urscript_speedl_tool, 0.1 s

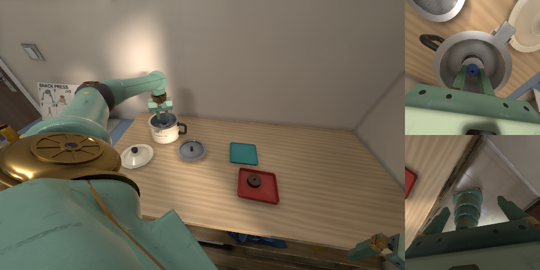R 348 388 26, 0 100 0, 67 0 -74, 110. L -201 480 647, -1 100 1, -98 -1 -20, 26. Base. Head 48 42. Camera 577, 0 67 74, 100 0 0

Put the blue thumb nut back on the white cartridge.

speedl(in_tool([0.000, 0.000, 0.000, 0.00, 0.00, 0.00]), a=5) # right
rq_move(0) # right
speedl(in_tool([-0.006, 0.000, 0.001, -0.01, -0.04, 1.92]), a=5) # left
rq_move(222) # left
set_base([0.000, 0.000, 0.00])
set_head([0.00, 0.00])
